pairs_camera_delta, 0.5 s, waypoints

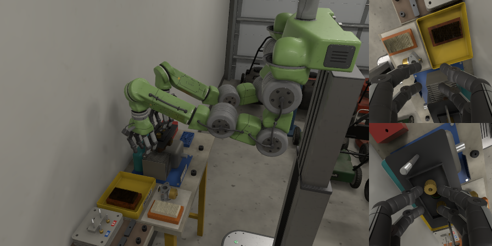R -111 15 1309, -10 91 40, 78 33 -54, 22, tips 18 -19 147, 18 19 147, -18 19 146, -18 -19 147. L -162 105 1111, -1 86 51, -82 -30 49, 28, tips 18 22 147, 18 -22 146, -18 -22 146, -18 21 147. Base. Camera 1771, 0 -86 -51

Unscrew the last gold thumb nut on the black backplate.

R: position x=-5 y=+4 z=+11 rotation rx=-0.1 ry=+29.1 rz=+17.3 grip=-20 thumb thumb_x=+0 thumb_y=+7 thumb_z=-2 index index_x=+0 index_y=-7 index_z=-2 middle middle_x=+0 middle_y=-10 middle_z=-2 ring ring_x=+0 ring_y=+10 ring_z=-1 | L: position x=+0 y=+0 z=+0 grip=+1 index index_x=+0 index_y=+0 index_z=+1 middle middle_x=+0 middle_y=+0 middle_z=+0 ring ring_x=+0 ring_y=+0 ring_z=+0 | base forward=+0 left=+0 turn_left=+0.0
